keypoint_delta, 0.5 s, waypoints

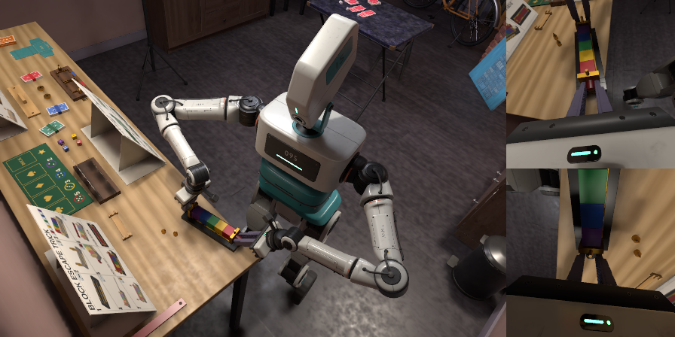R -157 1150 777, -21 96 18, -65 0 -76, 25. L 50 1150 640, -61 70 36, 55 4 84, 20. Base. Camera 1192, 6 76 65, 100 -8 0

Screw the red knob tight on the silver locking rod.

R499499500487501482518501519 L508501510474499462496494496 B500500500
